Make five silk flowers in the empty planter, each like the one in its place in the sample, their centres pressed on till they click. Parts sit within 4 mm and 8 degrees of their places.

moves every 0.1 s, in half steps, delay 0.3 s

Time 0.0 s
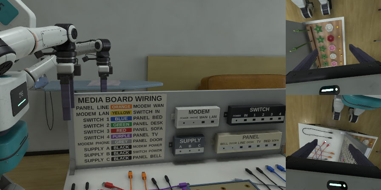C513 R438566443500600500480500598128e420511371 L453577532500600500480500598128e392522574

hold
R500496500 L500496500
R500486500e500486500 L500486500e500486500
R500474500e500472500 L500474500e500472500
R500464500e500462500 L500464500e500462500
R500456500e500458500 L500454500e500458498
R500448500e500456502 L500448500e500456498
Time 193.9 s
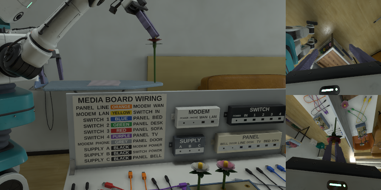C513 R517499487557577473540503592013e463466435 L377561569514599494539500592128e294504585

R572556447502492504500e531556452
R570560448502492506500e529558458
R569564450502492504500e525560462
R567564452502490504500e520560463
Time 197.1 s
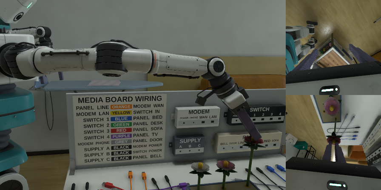C513 R593577423559580497507499600013e480515407 L377561569514599494539500592128e294505585

hold
R500500500
R500504500500500500509
R500512500
R500520500
R500522500
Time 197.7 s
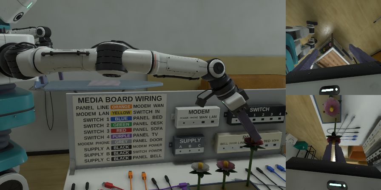C513 R593578423559580497507499600013e480516407 L377561569514599494539500592128e294505585

R500518500
R500510500
R500506500
hold
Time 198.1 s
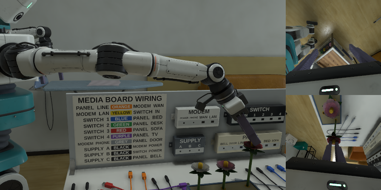C513 R593581423559580497507499600013e481517408 L377561569514599494539500592128e294505585

R500502502500500500510
R500502500500500500503
hold
hold
hold
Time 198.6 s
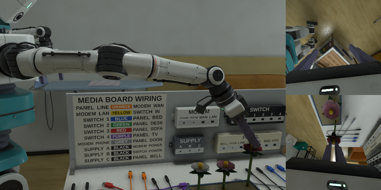C513 R593583423559580497507499600014e481518408 L377561569514599494539500592128e294504585

R500502500500500502506
hold
R500500502
hold
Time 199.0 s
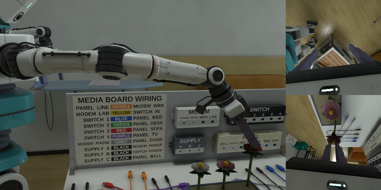C513 R593583423559580497507499600017e481518408 L377561569514599494539500592128e294505585

hold
hold
hold
R500494500
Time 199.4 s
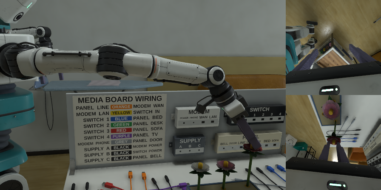C513 R593583423559581497507499600026e481518409 L377561569514599494539500592128e294505585

R500484500
R500472500
R496468500
R482480497502500502500
R462498491502500506500
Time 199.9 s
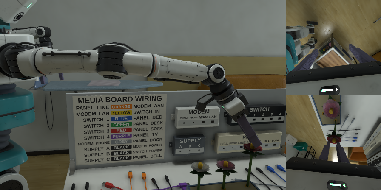C513 R593581423559581497507499600026e481517408 L377561569514599494539500592128e294505585

R441508486501500510500
R427512485501500514500
R429530485503500516500
R439550486503500516500
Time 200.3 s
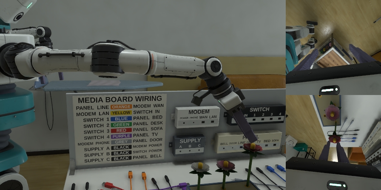C513 R587578422556583498507498600026e478516402 L377561569514599494539500592128e294505585

R461556489501500512500
R478550495501500508500
R490544499
R496538500
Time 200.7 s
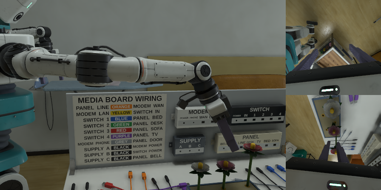C513 R573585418547588499507498600026e472520391 L377561569514599494539500592128e294505585

R498532500
R500524498
R500514500
hold
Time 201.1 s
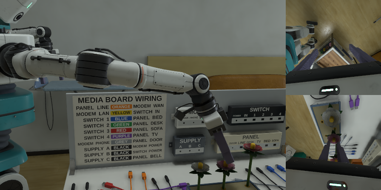C513 R571595418545589499507497600026e472521391 L377561569514599494539500592128e294505585

R500500500500498502500
R500500498500500502497
R500500500
hold
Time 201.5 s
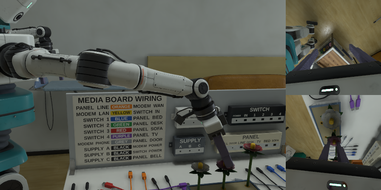C513 R571597418545589499507497600026e472521391 L377561569514599494539500592128e294504585

hold
R500502500500500500497
hold
R500500500500500500497
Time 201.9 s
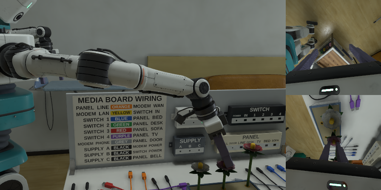C513 R571597418544590499507497600023e473521391 L377561569514599494539500592128e294505585

hold
R500500500500500500497
hold
R500500500500500500497
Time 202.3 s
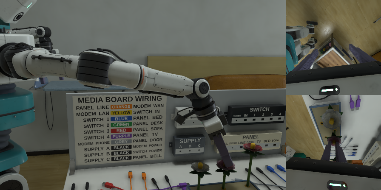C513 R571597418544590499507497600017e473521391 L377561569514599494539500592128e294505585

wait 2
R500498502
R502494502498500500500
R502494504496498502500
R502496506496500502500
hold
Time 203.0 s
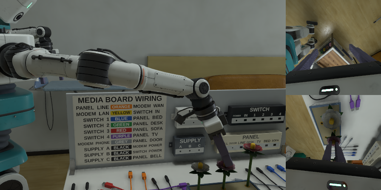C513 R571597418544590499507497600013e473521391 L377561569514599494539500592128e294505585

R500502500
R500506500
R500506500
hold
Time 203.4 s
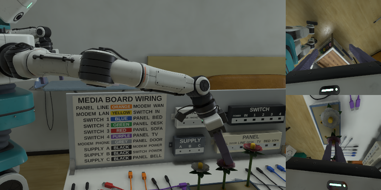C513 R571596419544590497507500600013e474520393 L377561569514599494539500592128e294505585

R500502500500498500503
hold
hold
hold
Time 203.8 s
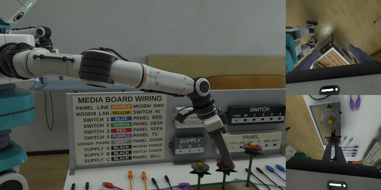C513 R571597419544590497507500600013e474520393 L377561569514599494539500592128e294505585

R500500500500502500510
hold
hold
hold
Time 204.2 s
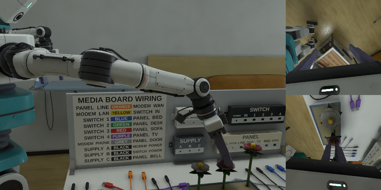C513 R571597419544590497506500600016e474520393 L377561569514599494539500592128e294505585

R502494500
R502486500
R500474500
R498466504498502502500
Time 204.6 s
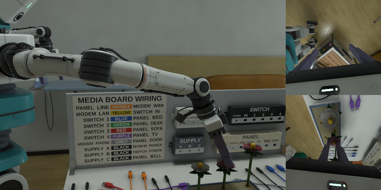C513 R571597419544590497507500600026e474520393 L377561569514599494539500592128e294505585

R492462524494512506500
R485458547489522507500
R478450565489526507500
R475440573494524506500
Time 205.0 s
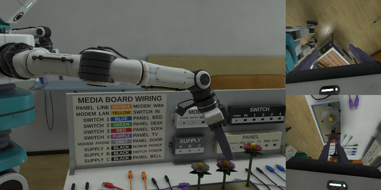C513 R571591420543590495509501600026e473520393 L377561569514599494539500592128e294505585

R473434572496518504500e519466549
R473434572498516504500e513460549
R471434574500514502500e513464549
R471434576502512500500
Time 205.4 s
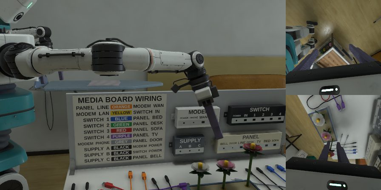C513 R566579434536592483526508596026e479515403 L377561569514599494539500592128e294504585

R471436578504512500500
R469440578504512500500
R469442580504514498500
R467444580504514498500
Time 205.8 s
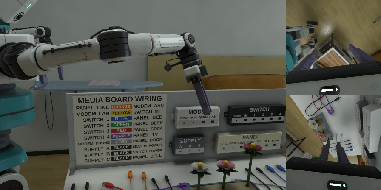C513 R560564451534592480536507593026e481507413 L377561569514599494539500592128e294504585

R464450584504516498500
R462458588504518496500
R460466590506520494500
R456476589506522494500
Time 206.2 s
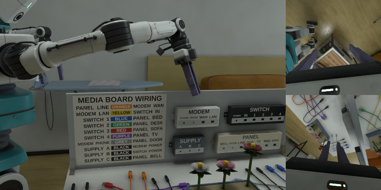C513 R553553467533592479545504589026e482500425 L377561569514599494539500592128e294504585

R452490589506526496500
R450504587506530496500
R449528577506530496500
R450548563506530496500
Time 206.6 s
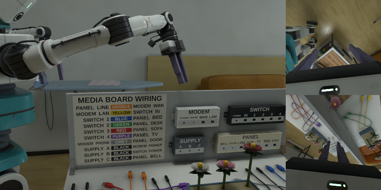C513 R543544489533592477560498580026e481495440 L377561569514599494539500592128e294504585

R453570539506530498500e500520526
R457588519506530502500e505526508
R460596499506530504500
R465596488504530506500
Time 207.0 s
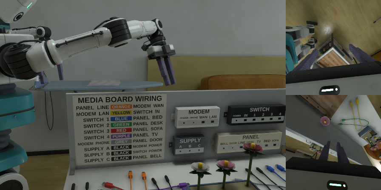C513 R533550504530592474575494565026e478497454 L377561569514599494539500592128e294504585

R471586478501530508500
R476572474501532510500
R482550475501530508500
R487530479502526506500
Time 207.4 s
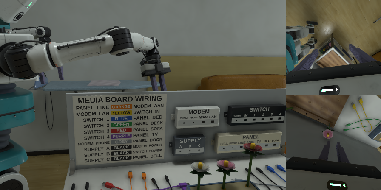C513 R523573504520594471590495543026e480504455 L377561569514599494539500592128e294504585

R493514489500516504500
hold
hold
R500500500
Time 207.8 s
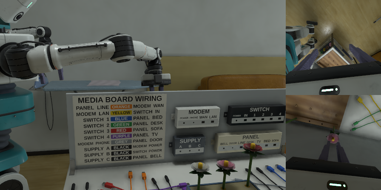C513 R519583499508595468597499523026e482510453 L377561569514599494539500592128e294504585

R500500498
R500500494
R499502492
R498514494
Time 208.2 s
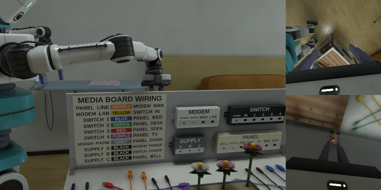C513 R519583499507594468597500522026e482510454 L377561569514599494539500592128e294504585

R500526498
R500530500
R500524500
R500514500
